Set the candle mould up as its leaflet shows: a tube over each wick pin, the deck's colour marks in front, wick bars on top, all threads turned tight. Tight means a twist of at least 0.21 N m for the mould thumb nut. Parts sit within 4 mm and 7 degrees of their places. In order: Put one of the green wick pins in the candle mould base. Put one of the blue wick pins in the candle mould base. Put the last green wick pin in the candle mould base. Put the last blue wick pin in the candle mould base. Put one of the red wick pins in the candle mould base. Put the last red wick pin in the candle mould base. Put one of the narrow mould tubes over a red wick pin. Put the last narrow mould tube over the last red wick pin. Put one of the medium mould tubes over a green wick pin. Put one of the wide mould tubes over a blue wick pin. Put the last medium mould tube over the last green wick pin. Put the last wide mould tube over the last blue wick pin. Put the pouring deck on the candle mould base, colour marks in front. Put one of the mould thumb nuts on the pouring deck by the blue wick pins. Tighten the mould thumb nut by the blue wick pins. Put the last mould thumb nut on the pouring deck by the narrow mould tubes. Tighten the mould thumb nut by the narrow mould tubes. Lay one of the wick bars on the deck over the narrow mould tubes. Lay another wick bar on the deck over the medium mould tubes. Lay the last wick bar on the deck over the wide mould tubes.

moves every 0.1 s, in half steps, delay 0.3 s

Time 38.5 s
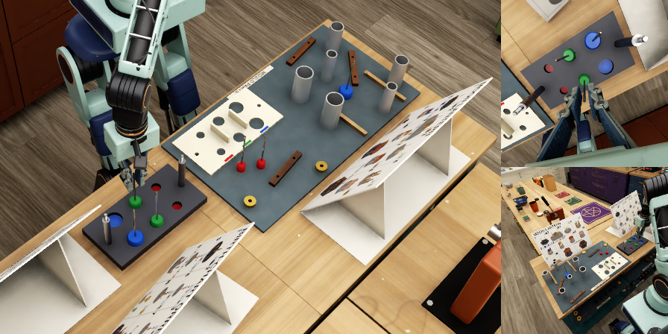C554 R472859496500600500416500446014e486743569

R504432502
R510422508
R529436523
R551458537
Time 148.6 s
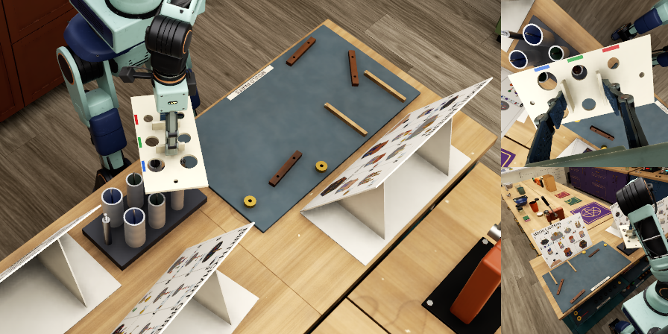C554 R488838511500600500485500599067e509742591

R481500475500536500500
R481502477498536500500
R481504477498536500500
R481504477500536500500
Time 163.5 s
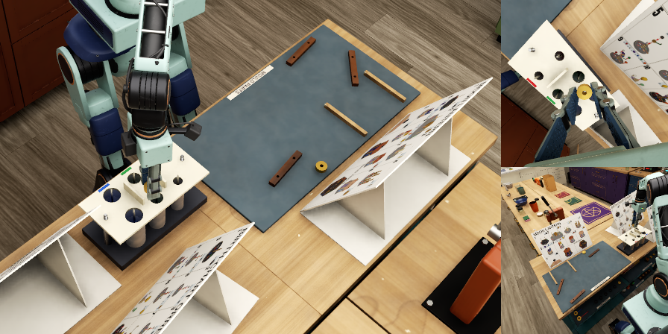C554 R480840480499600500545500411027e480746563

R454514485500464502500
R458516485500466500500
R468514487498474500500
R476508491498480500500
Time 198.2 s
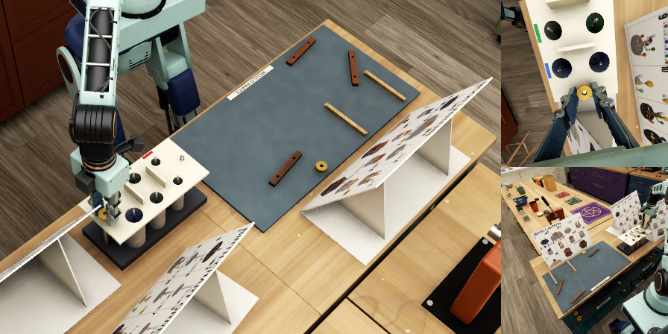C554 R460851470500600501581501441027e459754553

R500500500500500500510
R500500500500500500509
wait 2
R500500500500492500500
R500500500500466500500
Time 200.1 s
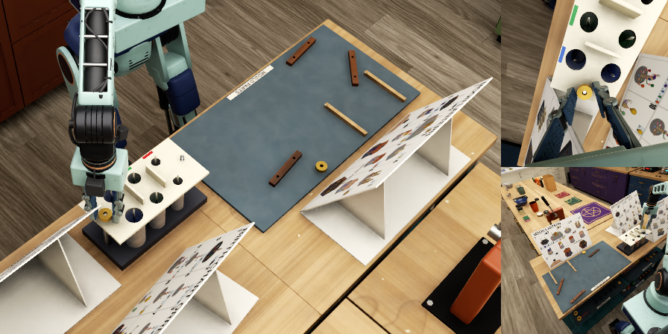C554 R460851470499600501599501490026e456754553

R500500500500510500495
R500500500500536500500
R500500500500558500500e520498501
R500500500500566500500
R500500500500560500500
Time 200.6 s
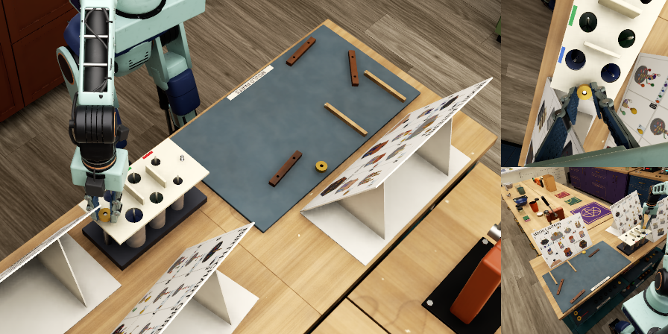C554 R460851470499600501599501483025e456754553

R500500500500536500500
hold
hold
R500500500500500500511
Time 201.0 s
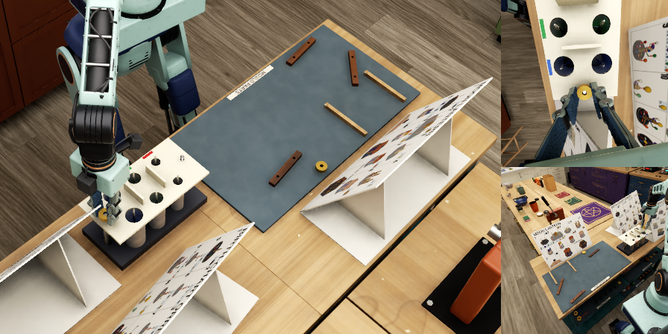C554 R460851470500600501582501442025e460754553

hold
hold
hold
R498500500500498500500
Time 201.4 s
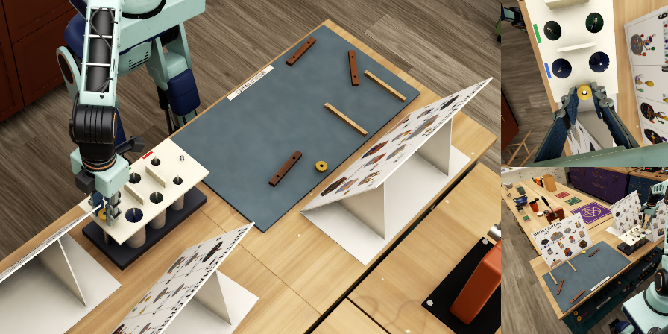C554 R460851470500600501581501441031e460754553

R500500500500478500500
R500500500500452500500
R500500500500436500500
R500500500500432500500
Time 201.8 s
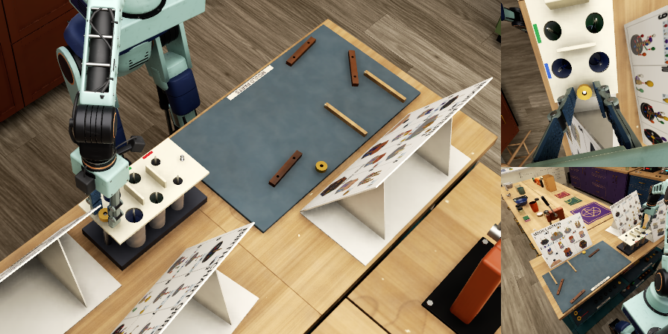C554 R460851470500600501582501443036e459754553

R500500500500452500500
R500500500500480500500
R500498500500496500500
hold
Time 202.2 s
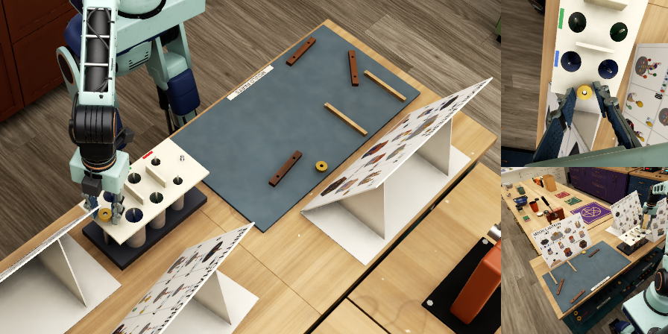C554 R460851470499600501599501485036e456754553

R500500500500500500484
hold
hold
hold
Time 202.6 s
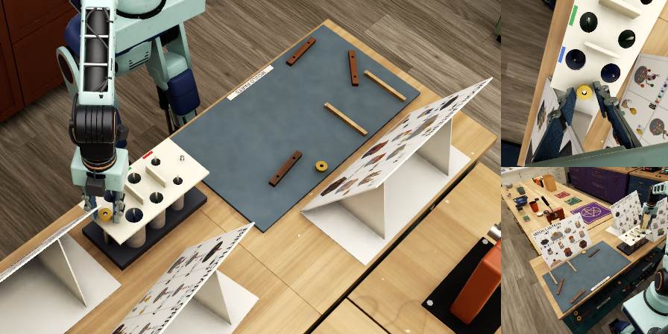C554 R460851470499600501599501490036e456754553

R500500500500502500500
R500500500500522500493
R500500500500550500504
R500500500500564500500
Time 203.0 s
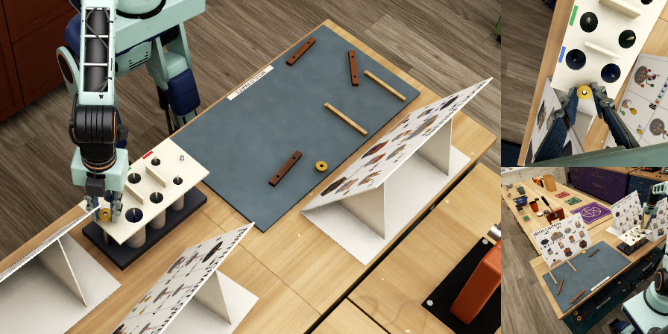C554 R460851470499600501599501490027e456754553

R500500500500568500500
R500500500500548500500
R500500500500520500500
hold
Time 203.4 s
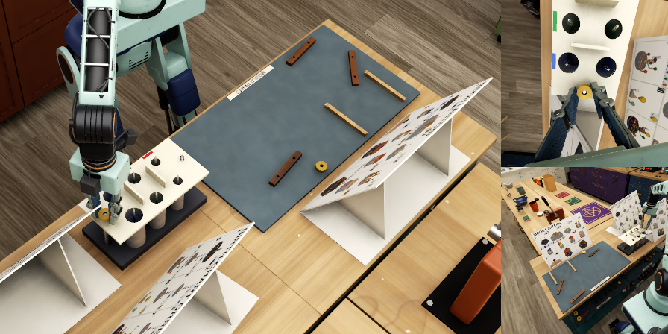C554 R460851470500600501589501454027e459754553

hold
R500500500500500500510
R500500500500500500509
hold
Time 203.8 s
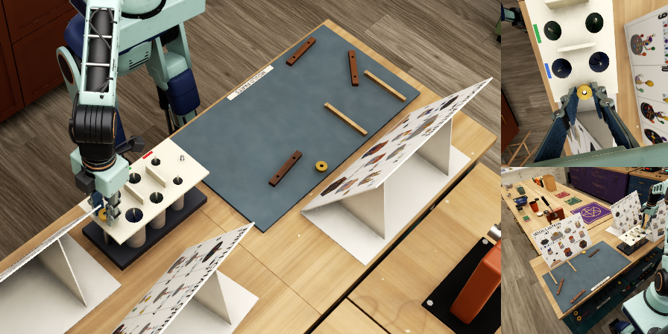C554 R460851470500600501581501441027e459754553

hold
R500500500500490500500
R500500500500464500500
R500500500500442500500
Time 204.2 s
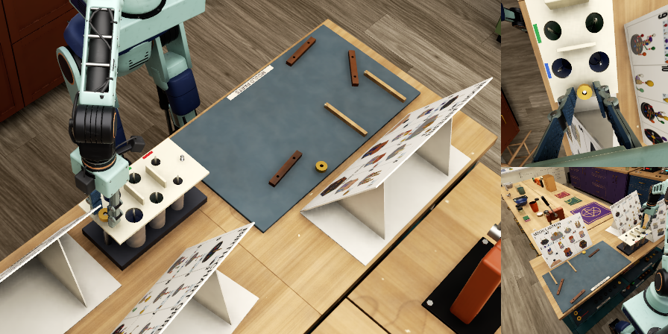C554 R460851470500600501581501441036e459754553

R500500500500432500500
R498500500500440500500
R500500500500468500500
R500500500500490500500
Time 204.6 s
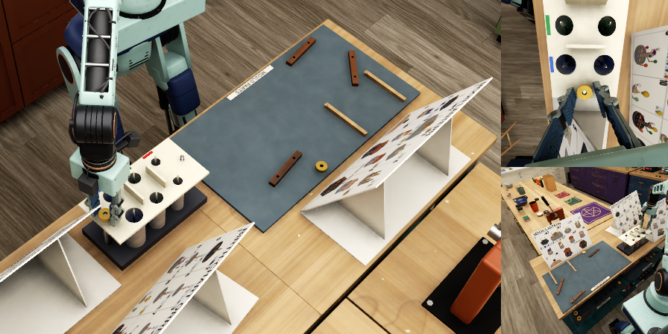C554 R460851470499600501595501469036e457754553

hold
hold
R500500500500502500485
hold
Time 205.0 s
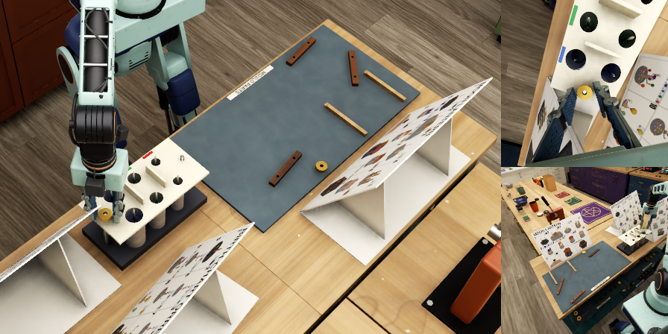C554 R460851470499600501600501490036e456754553

hold
hold
hold
hold
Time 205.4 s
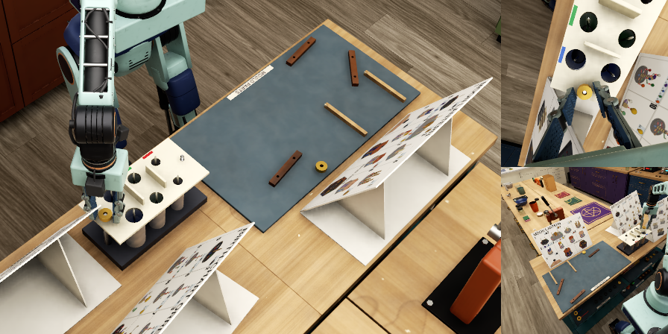C554 R460851470499600501599501489036e456754553

hold
hold
R500500500500508500493
R500500500500534500504
R500500500500558500500e520498501
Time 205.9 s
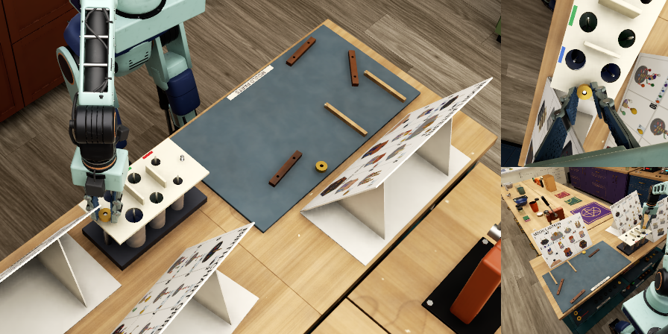C554 R460851470499600501599501489027e456754553

R500500500500568500500
R500500500500560500500
R500500500500534500500
hold
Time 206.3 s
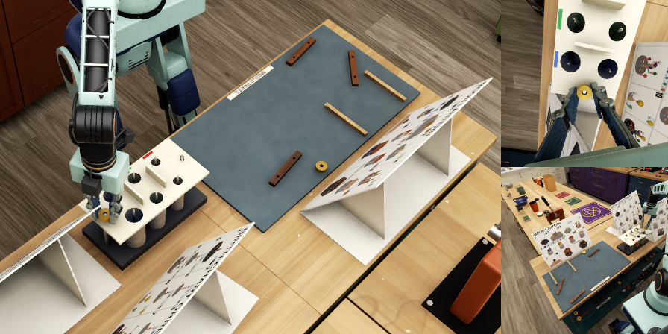C554 R460851470500600501592501460027e459754553

hold
R500500500500500500510
R500500500500500500509
hold
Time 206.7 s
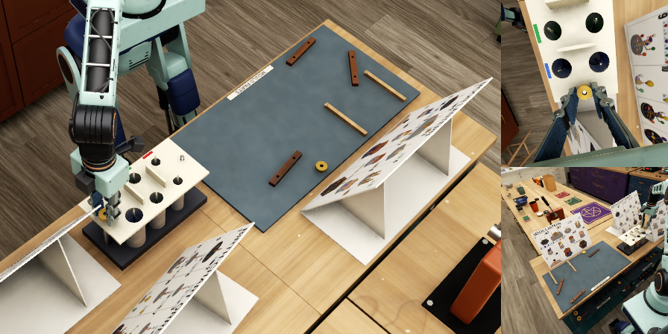C554 R460851470500600501581501441027e460754553

hold
R500500500500498500500
R500500500500478500500
R500500500500452500500
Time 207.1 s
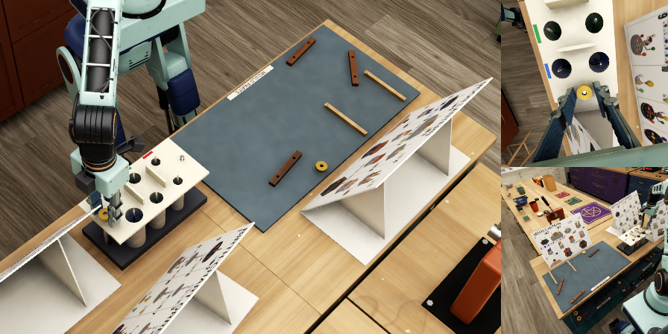C554 R460851470500600501581501441036e460754553

R500500500500436500500
R500500500500432500500
R500500500500452500500
R500500500500482500500
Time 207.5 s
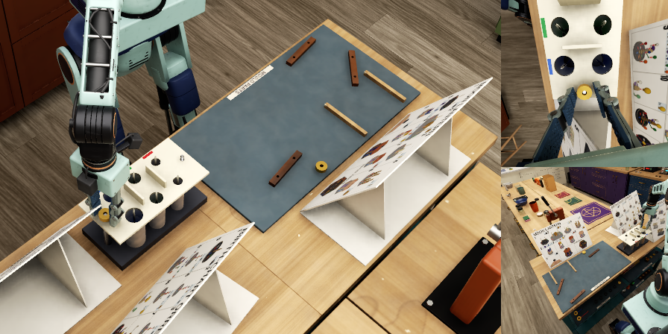C554 R460851470499600501592501462036e458754553

R500500500500496500500
hold
R498500500500500500485
hold
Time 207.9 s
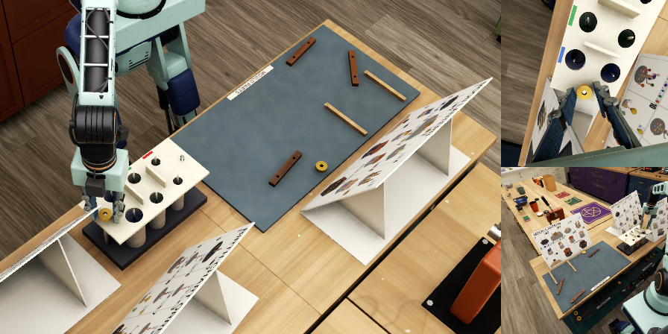C554 R461851470499600501599501490036e456754553

hold
hold
R500500500500502500500
R500500500500522500500
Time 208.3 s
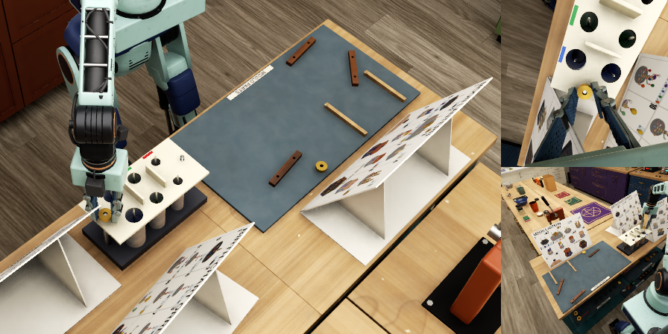C554 R460851470499600501599501490026e456754552

R500500500500550500495
R500500500500564500500
R500500500500568500500
R500500500500548500500
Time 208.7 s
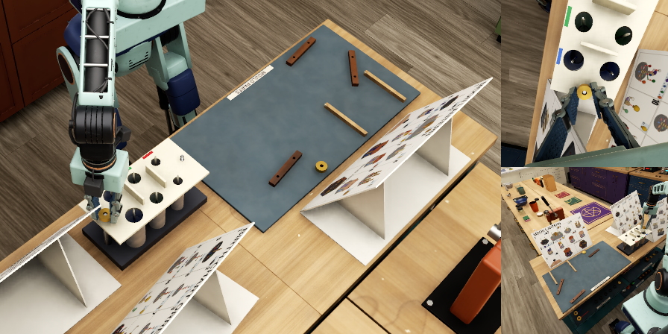C554 R460851470500600501596501472025e457754553

R500500500500520500500
hold
hold
R500500500500500500511
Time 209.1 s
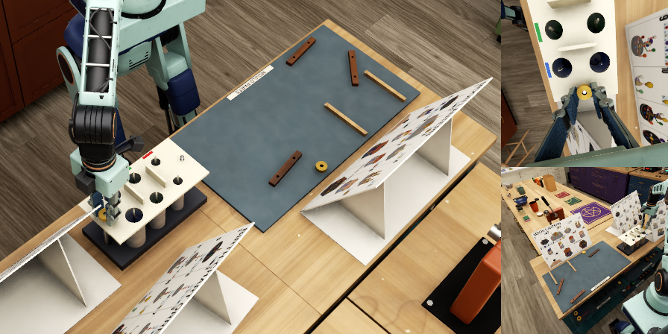C554 R460851470500600501581501441025e459754553

hold
hold
hold
R500498500500492500500
R500500500500466500500
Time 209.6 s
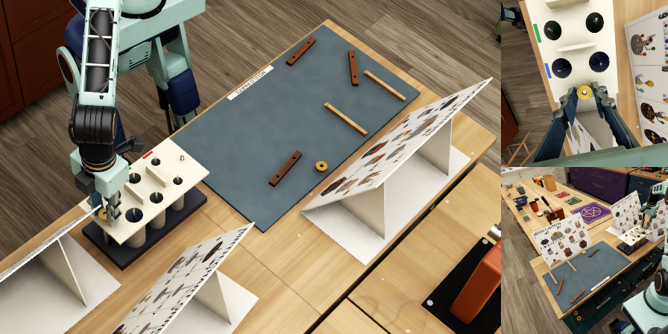C554 R460851470500600501581501441036e459754553

R500500500500442500500
R500500500500432500500
R500500500500438500500
R500500500500466500500
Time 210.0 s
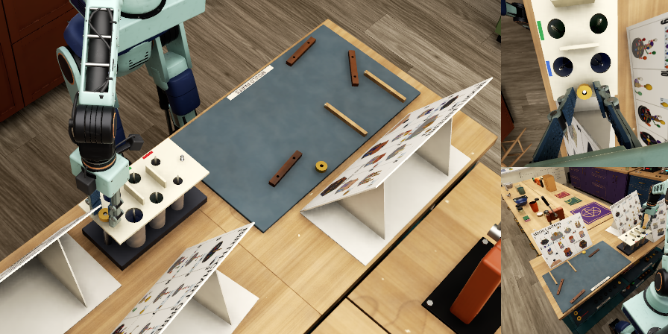C554 R460851470500600501590501456036e458754553

hold
hold
R500500500500500500484
hold
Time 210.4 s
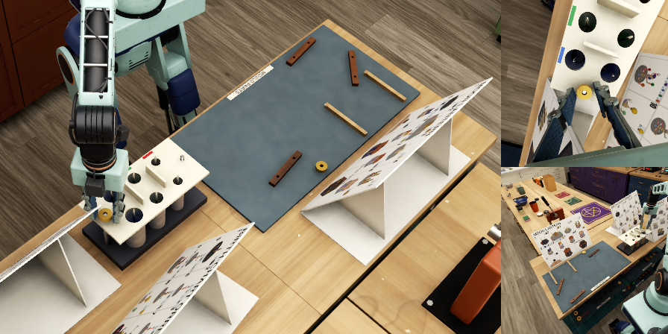C554 R460851470499600501599501490036e456754552

hold
hold
R500500500500502500500
R500500500500522500500
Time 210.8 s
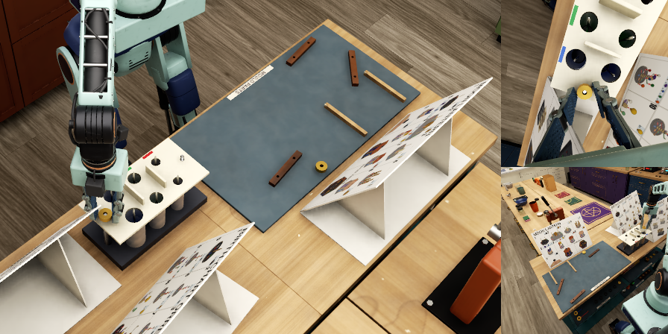C554 R460851470499600501599501490027e456754552

R500500500500548500493
R500500500500564500504
R500500500500568500500e522498503
R500500500500550500500
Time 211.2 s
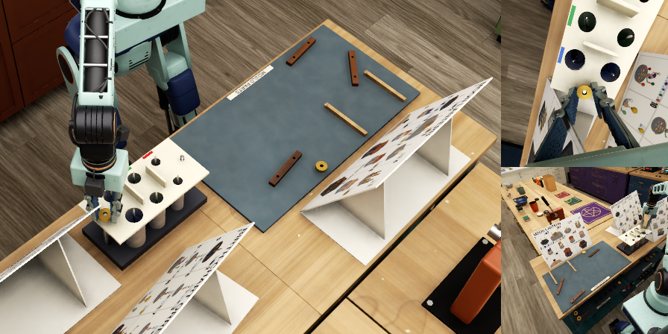C554 R460851470500600501598501478027e457754552

hold
hold
R500500500500500500500
hold
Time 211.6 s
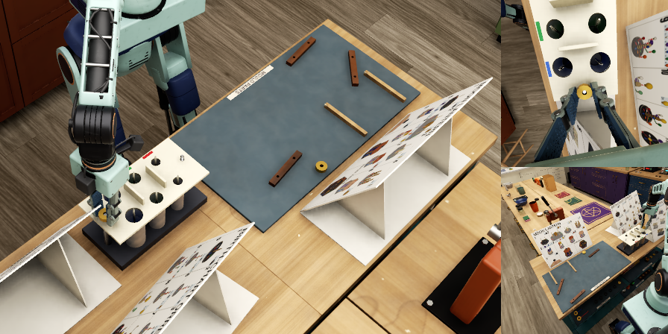C554 R460851470500600501581501441027e460754553

hold
R500500500500500500510
R500500500500500500509
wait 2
R500500500500492500500
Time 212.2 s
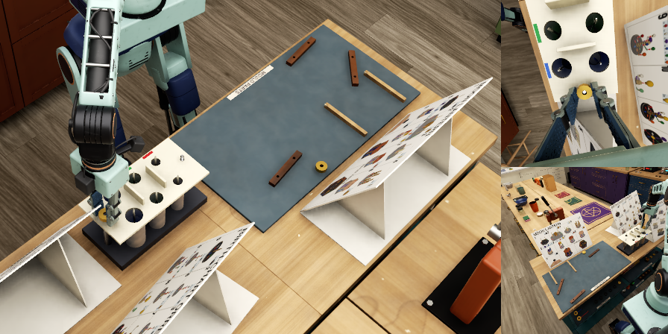C554 R460851470500600501581501441035e460754553

R500500500500466500500
R500500500500442500500
R500500500500432500500
R500500500500440500500
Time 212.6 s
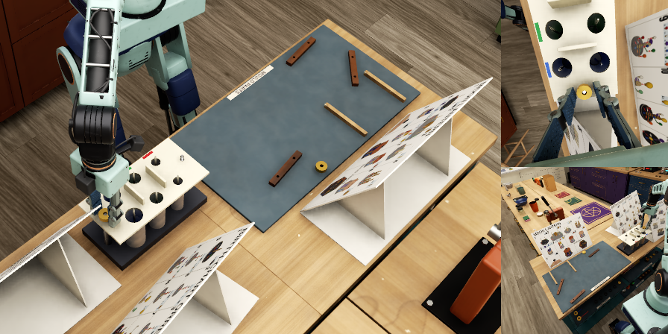C554 R460851470500600501587501451036e459754553

R500500500500466500500
hold
hold
R498500500500502500484
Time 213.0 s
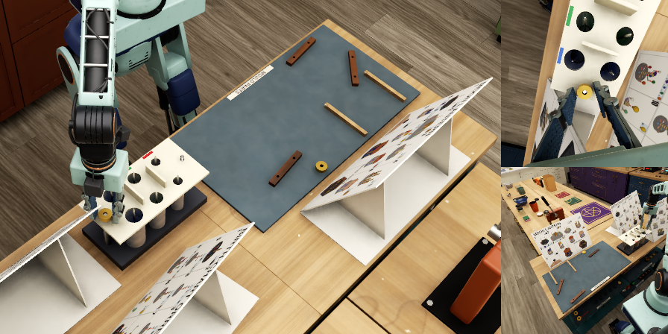C554 R460851470499600501599501489036e456754552

hold
hold
hold
hold
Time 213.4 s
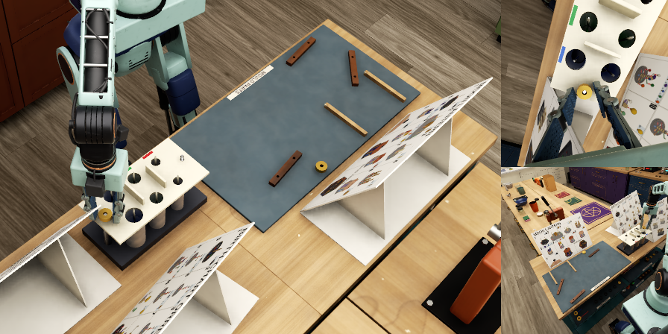C554 R460851470499600501599501489029e456754552

R500500502500520500500
R500500502500548500500
R500500500500564500504
R500500500500568500500
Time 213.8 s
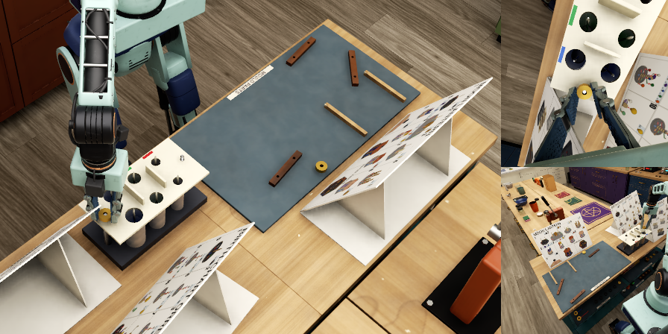C554 R460851470500600501599501483027e456754553

R500500500500550500500
hold
R500500500500504500500
hold
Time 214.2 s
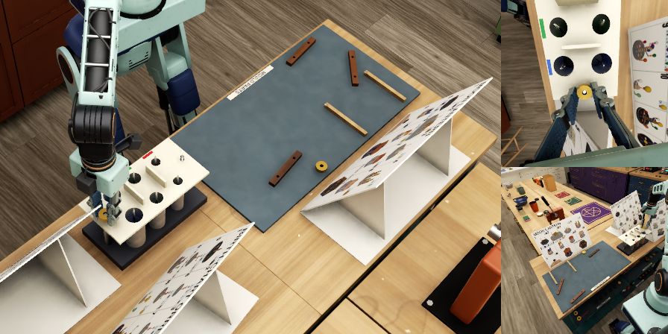C554 R460851470500600501582500442027e459754553

hold
hold
R500500500500500500510
R500500500500500500509
hold
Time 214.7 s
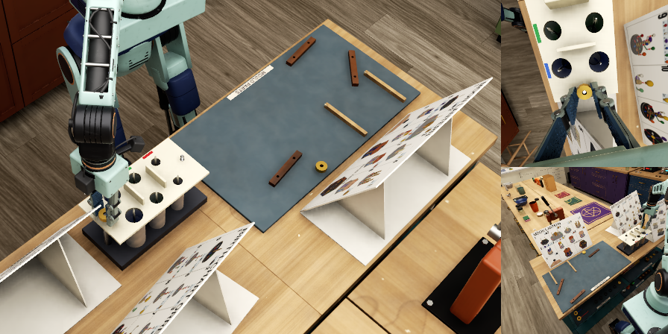C554 R460851470500600501581500441027e459754553

hold
R500500500500490500500
R500500500500464500500
R500500500500442500500
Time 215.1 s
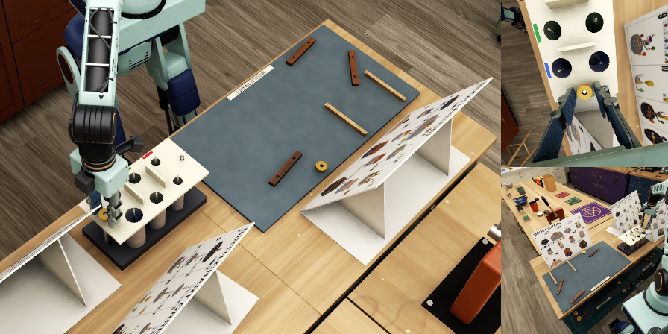C554 R460851470500600501581501441036e459754553

R500500500500432500500
R500500500500440500500
R500500500500466500500
hold
